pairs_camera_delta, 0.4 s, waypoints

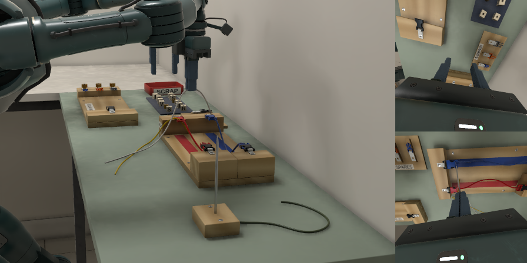R -16 -110 1407, -2 96 27, 44 25 -86, 1. L -90 -168 1591, -1 96 27, 96 -6 26, 47. Base. Camera 1222, 2 -96 -27

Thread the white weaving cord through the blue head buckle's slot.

R: position x=+0 y=+2 z=+1 grip=-1 | base forward=+0 left=+0 turn_left=+0.0
